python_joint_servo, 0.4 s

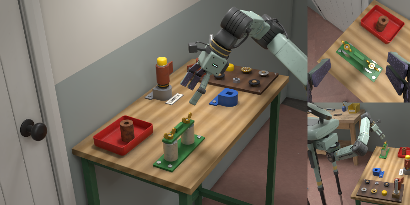R joints 21 112 -53 115 -82 93 58, 557 328 207, 39 39 -83, 71 -71 0, 100. Torso joints 555. Base. Camera -223 1352 867, 59 -65 -47, -76 -64 -7
arm.servo_j([0.368, 1.958, -0.928, 2.012, -1.431, 1.624, 1.005])
arm.gripper.move(0.100)
torso.move(0.555)
base.move(0.000, 0.000, 0.000)

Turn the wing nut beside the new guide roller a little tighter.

finish()
